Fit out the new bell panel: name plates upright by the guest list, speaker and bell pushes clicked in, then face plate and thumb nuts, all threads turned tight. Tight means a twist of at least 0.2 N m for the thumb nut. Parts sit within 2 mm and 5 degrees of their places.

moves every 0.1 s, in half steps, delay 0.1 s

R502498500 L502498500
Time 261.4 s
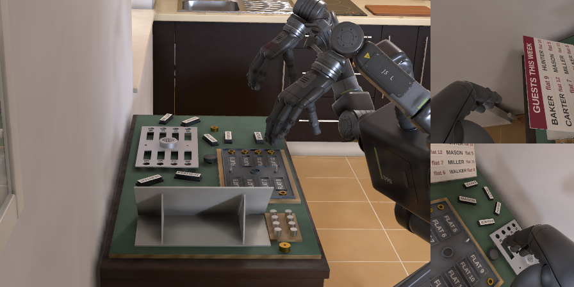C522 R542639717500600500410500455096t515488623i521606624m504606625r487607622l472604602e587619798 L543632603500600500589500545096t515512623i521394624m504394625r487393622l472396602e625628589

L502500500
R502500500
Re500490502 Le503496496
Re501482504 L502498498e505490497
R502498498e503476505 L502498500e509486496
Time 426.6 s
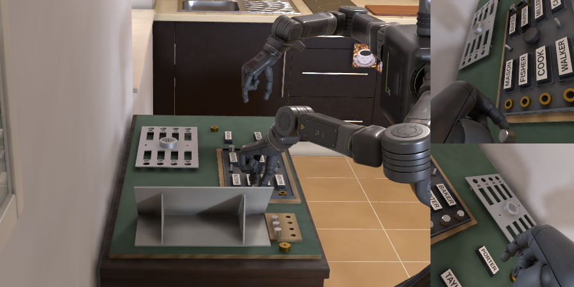C522 R533664763499600500411499454035t515512625i515581626m506544574r490540566l479539559e612618828 L528681644485599491555501416003t515466624i516440626m507456567r491460559l479460553e594626565

L454518564m500500497l500499499
L476522535
L491520512
L498514502m500499499r500499499l500499499
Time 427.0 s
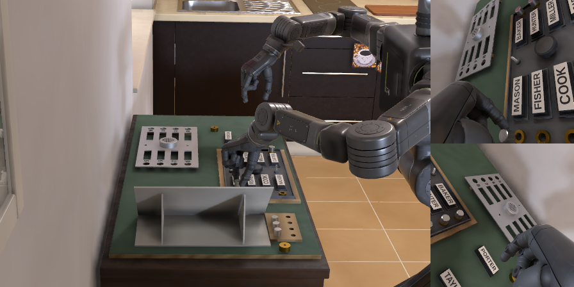C522 R533664764500600500411499454035t515512625i515581626m506544574r490540566l479539559e612618828 L518685658486599491553500415003t515466624i516440626m507456563r490459557l479459552e579629575

hold
hold
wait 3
L502498496
L504498496
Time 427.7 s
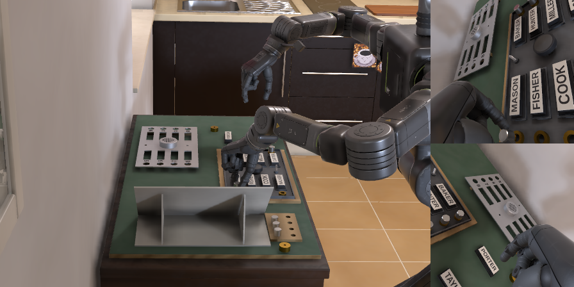C522 R533664764499600500411499454035t515512625i515581626m506544574r490540566l479539559e612618828 L518687658485599491553501415004t515466624i516440626m507455562r490458556l478458551e579630576

hold
hold
hold
L502500500500500502500
L502502500504500506500t502489497r500499499
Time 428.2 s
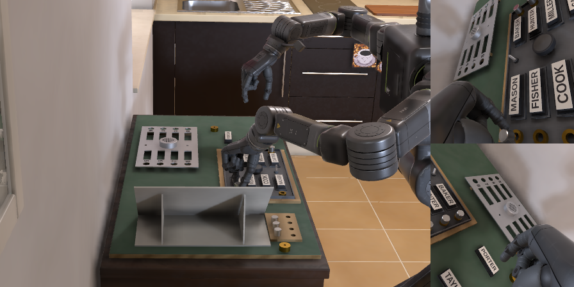C522 R533664764499600500411499454035t515512625i515581626m506544574r490540566l479539559e612618828 L518687658485599491553501415004t515466624i516440626m507455562r490458556l478458551e579630576

L504506500506500506500
L502508498
L502508500
L500508500
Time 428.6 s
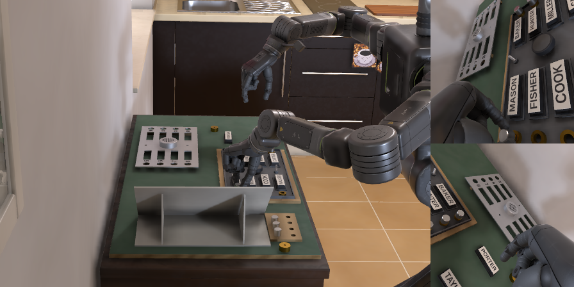C522 R533664764499600500411499454035t515512625i515581626m506544574r490540566l479539559e612618828 L518688658482598494553504415004t515466624i516440626m507455562r490457556l478458551e581632575

hold
L500502498
hold
hold
Lt501495498i500506498
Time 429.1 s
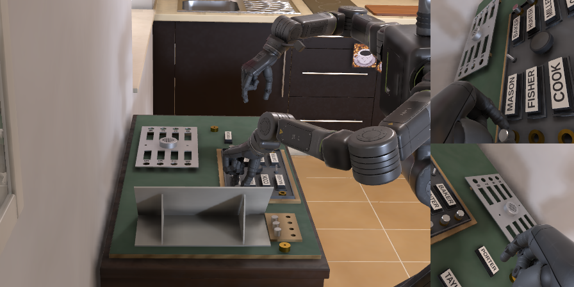C522 R533664764499600500411499454035t515512625i515581626m506544574r490540566l479539559e612618828 L518689658482598494553504415004t515466624i516440626m507455562r490457556l478458551e581632575

Lt500501500i500501500
Li500499500
Lt500501500i500498500
Lt500502500i500498500
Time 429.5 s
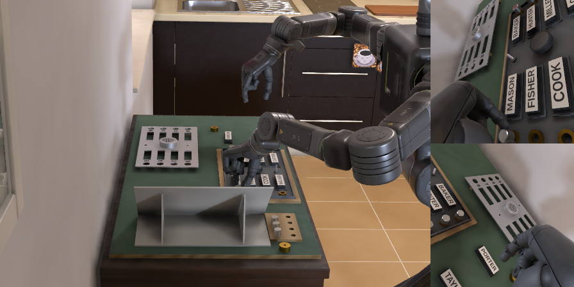C522 R533664764499600500411499454035t515512625i515581626m506544574r490540566l479539559e612618828 L518689658482598494553504415006t515468624i516439626m507455562r490457556l478458551e581632575

Lt500503500i500497500
Lt500508500i500492500m500501504r500501504l500501503
Lt500511500i499489500r500501503
Lm500502508r500502507l501502506
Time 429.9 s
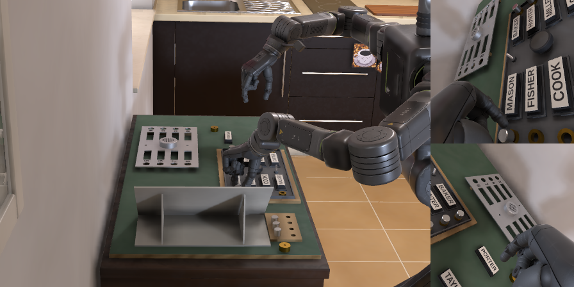C522 R533664764500600500411499454035t515512625i515581626m506544574r490540566l479539559e612618828 L518689658482598494553504415014t515473624i516433626m507456564r490458558l478459552e581632575

Lm500501507r500501504l500501504
Lm500500506l500500503
Lm500499504r500500502l500500502
Lr500500502
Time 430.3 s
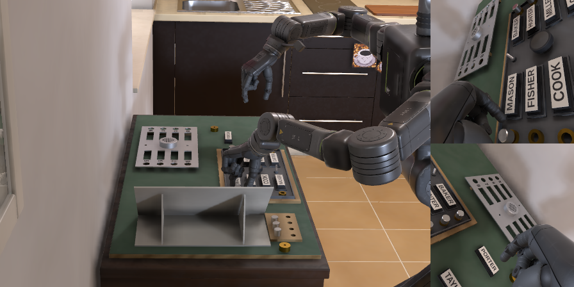C522 R533664764499600500411499454035t515512625i515581626m506544574r490540566l479539559e612618828 L518689658482598494553504415024t515480624i515426626m507457573r490459563l478460557e581632575

Lr500500502
L502488498r500500502l500500501
L504474494
L507468480505500490500
L512476463510500470500l501500501
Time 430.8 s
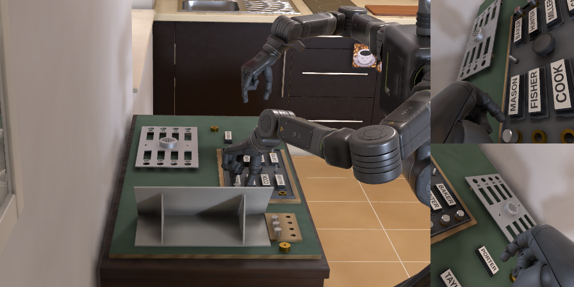C522 R533664764500600500411499454035t515512625i515581626m506544574r490540566l479539559e612618828 L518686657482598494553504415024t515480624i515426626m507456574r490459565l478460559e581631574

L512492457512500465500
L512510471l501501501
L509526482502500492500
L505534490
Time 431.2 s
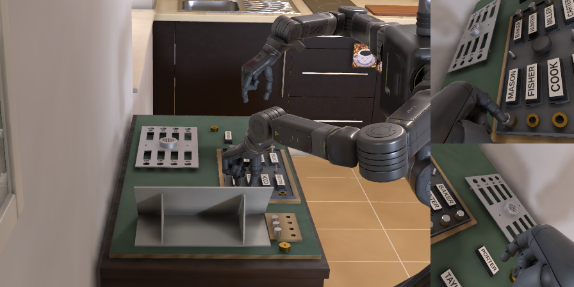C522 R533664763499600500411499454035t515512625i515581626m506544574r490540566l479539559e612618828 L521685651499600499554500416024t515480624i515426626m507456574r490459566l479461559e583629572

L505538490
L505538490
hold
hold
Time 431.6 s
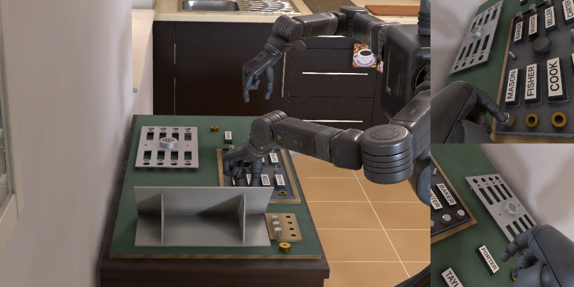C522 R533664764499600500411499454035t515512625i515581626m506544574r490540566l479539559e612618828 L521686651497600502553504416025t515480624i515425625m507456574r490459566l479461560e585630571

L504512494t500495500i500505500
L504490496e492484504
L504476496492500498500i501505500e494480502
L507466490492500506500t500496500i501506500e506476492
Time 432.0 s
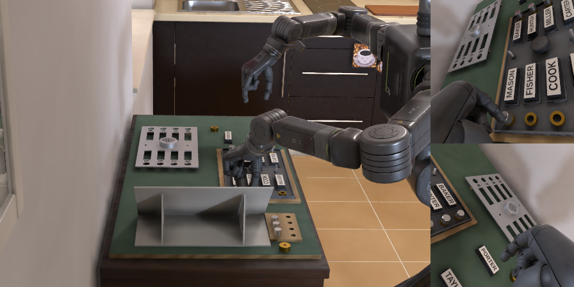C522 R533664764499600500411499454035t515512625i515581626m506544574r490540566l479539559e612618828 L521685651499600500554501416019t515476624i515428625m507456574r490459566l479461560e585630571

L528468466487498515500t500499500i500501500
L548474437480498527500t500495499i500506499m500500499r500500499l500500499
L565486413476498535500t500501500i500501500m499500500r500500501l500499500
L569496404474498539500t500497499i500505499r500501500l500500499
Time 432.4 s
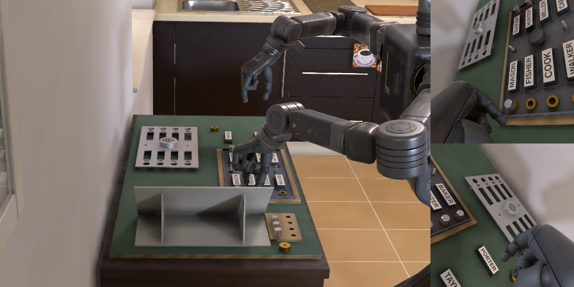C522 R533664764500600500411499454035t515512625i515581626m506544574r490540566l479539559e612618828 L527680642486599491554500416013t515473624i515433625m507456574r490459565l479461559e591625566

L567510408474498537500t500501501i500500501r500500501l500500501
L558522421476498533500t500498500i500502500l500501500
L539530448483500525500t500494499i501506499m500500498r500500498l500500498
L520528473489500515500t500501500i499500500m500500501r499500500l501500500
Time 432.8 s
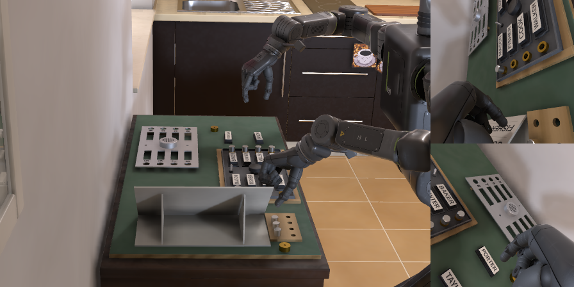C522 R533664763499600500411499454035t515512625i515581626m506544574r490540566l479539559e612618828 L537681626465591477556500417013t515473624i515434626m506456574r490460566l479461560e614623557

L505522490494500508500t500502500r500500501
L498516498i499496501r500500501l500500501
L498510500
hold
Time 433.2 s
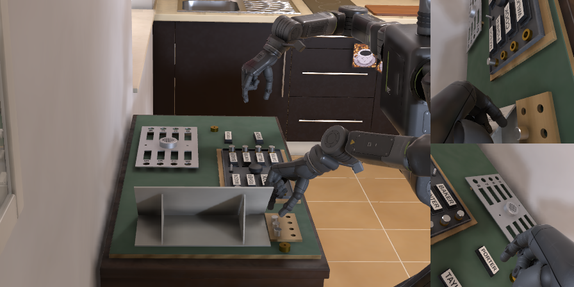C522 R533664763499600500411499454035t515512625i515581626m506544574r490540566l479539559e612618828 L539686622458587472556500417013t515473624i515433626m506456574r490460566l479461560e619623556

hold
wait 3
L498500502
hold
hold
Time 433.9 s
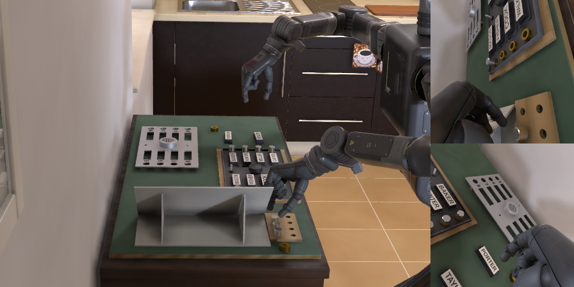C522 R533664763499600500411499454035t515512625i515581626m506544574r490540566l479539559e612618828 L539686622459587472556500417013t515473624i515433626m506456575r490460566l479461559e619624556

hold
L502514500
L504528500500498500500
L502528500
L500518500
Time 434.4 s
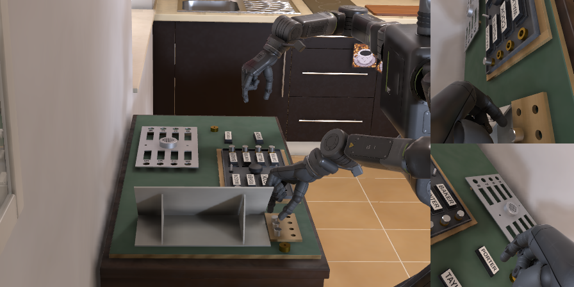C522 R533664763499600500411499454035t515512625i515581626m506544574r490540566l479539559e612618828 L539689622459587472556500417013t515473624i515433626m506456575r490460566l479461559e618625556

hold
hold
hold
Lt500498501i500504500
Lt500496501i501506500
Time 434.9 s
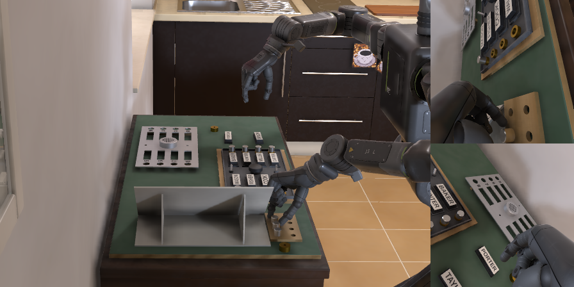C522 R533664763499600500411499454035t515512625i515581626m506544574r490540566l479539559e612618828 L539692622459587472556500417013t515473624i515433626m506456575r490460566l479461559e617625556

Li501506499
Lt500494500i501507500
Lt500494500i500505500
L500500498t500496500i499500500
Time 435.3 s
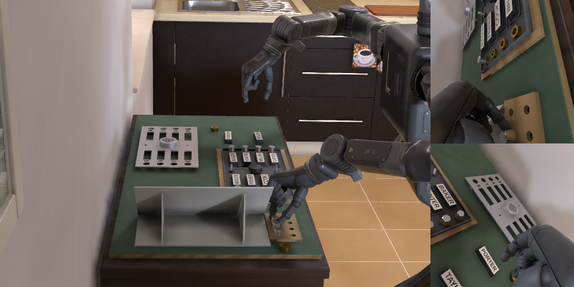C522 R533664763499600500411499454035t515512625i515581626m506544574r490540566l479539559e612618828 L539692622459587472556500417006t515468625i516439626m506456575r490460566l479461559e617625556

Lt500495498i500504498m500500499
Lt501491497i502509497m500500497r500500497l500499498
L498496500t501489496i502513496l501500497
L498482500m500500497r500500497l501499497
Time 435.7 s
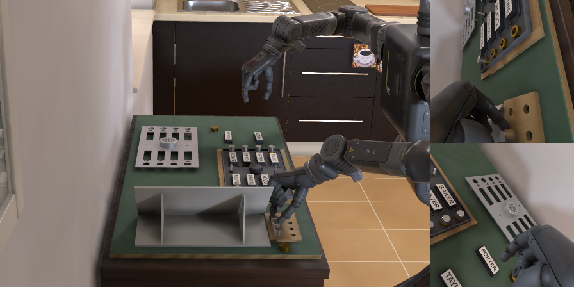C522 R533664763499600500411499454035t515512625i515581626m506544574r490540566l479539559e612618828 L539692622459587472556500417004t515467625i516440626m506456573r490460565l478461558e618625556

L498458502t501489497i502513496m500500497r500500497l501499497
L495422514500498500500m500500497r500500497
L490396532500494500500t501488496i502512496m500500497r500500497l500500498
L476400569500494500500t501487496m500500497r500500497l500500498e423492516
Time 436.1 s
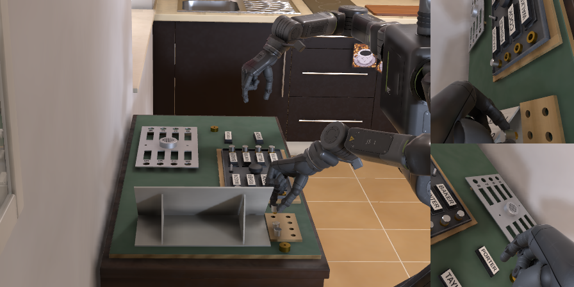C522 R533664763499600500411499454035t515512625i515581626m506544574r490540566l479539559e612618828 L539684623459587471557500418004t515467625i516441626m506456570r490460561l479460555e618624556

L464428600500494500500e374502535
L455468626500494500500m500500497r500499497l500499498
L453506628500492500500
L462548610500492500500m500500497l500499498
